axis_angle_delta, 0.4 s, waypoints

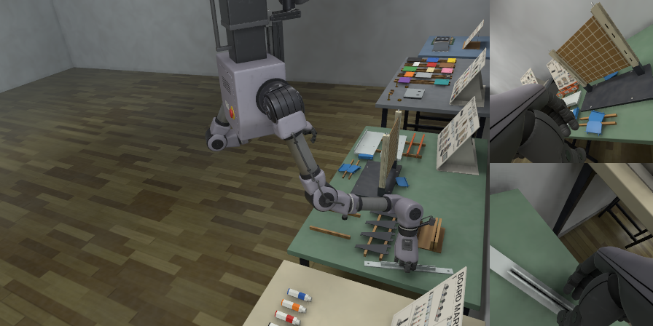R 427 -409 27, 19 33 -92, -45 -80 -39, 23, tips 15 28 124, 22 65 126, 5 66 125, -11 40 66, -27 38 60. L 350 306 225, 26 10 -96, -96 12 -24, 25, tips 15 -27 124, 22 -67 125, 5 -66 125, -11 -40 66, -27 -38 59. Base. Camera -334 -1282 1095, 19 85 -49, 96 -27 -10

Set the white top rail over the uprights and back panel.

right position: 0.2 0.5 -1.5; rotation: 0.53 -0.85 -0.01 0.7; gripper: 2.3; thumb: 0.0 0.0 0.0; index: 0.0 0.0 0.0; middle: 0.0 0.0 0.0; ring: 0.0 0.0 0.0; little: 0.0 0.0 0.0
left position: 0.0 0.0 0.0; gripper: 2.5; thumb: 0.0 0.0 0.0; index: 0.0 -0.1 0.0; middle: 0.0 0.0 0.0; ring: 0.0 0.0 0.0; little: 0.0 0.0 0.0
